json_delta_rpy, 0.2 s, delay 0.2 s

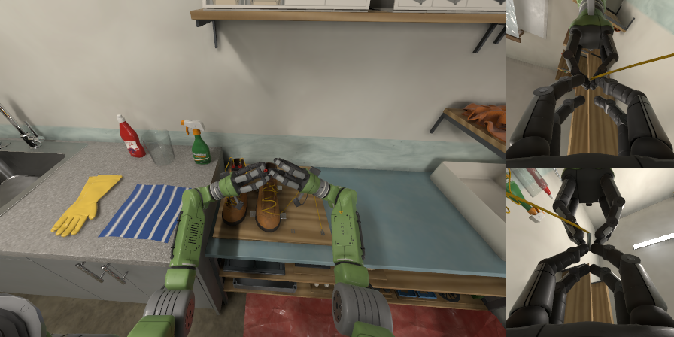R 572 -33 328, 15 91 39, -91 -3 41, 1, tips 18 -8 146, 18 9 146, -18 6 146, -18 -6 146. L 564 3 313, 20 -90 39, 91 2 -41, 14, tips 18 15 147, 18 -15 146, -18 -15 146, -18 15 146. Base. Camera 116 14 727, 74 4 -67, 6 -100 1

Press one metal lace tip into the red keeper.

{"right": {"grip": 0.00}, "left": {"grip": 0.10, "thumb": {"thumb_x": 0.0, "thumb_y": -2.5, "thumb_z": 0.0}, "index": {"index_x": 0.0, "index_y": 2.1, "index_z": 0.0}, "middle": {"middle_x": 0.0, "middle_y": 2.6, "middle_z": 0.0}, "ring": {"ring_x": 0.0, "ring_y": -1.7, "ring_z": 0.0}}}
